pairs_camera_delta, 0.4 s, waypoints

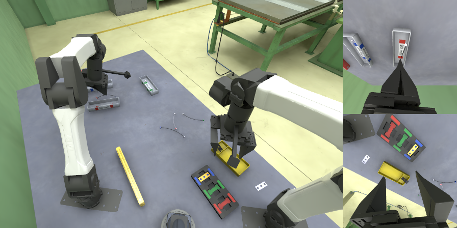R 178 128 555, 1 67 74, -99 -10 11, 75. L -307 -96 820, -30 62 72, 11 77 -62, 0. Camera 642, 0 -65 -76

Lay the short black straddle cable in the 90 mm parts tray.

R: position x=+0 y=+0 z=+0 rotation rx=+0.4 ry=-0.8 rz=-0.2 | L: position x=-25 y=+9 z=+10 rotation rx=-0.7 ry=-4.7 rz=-4.9
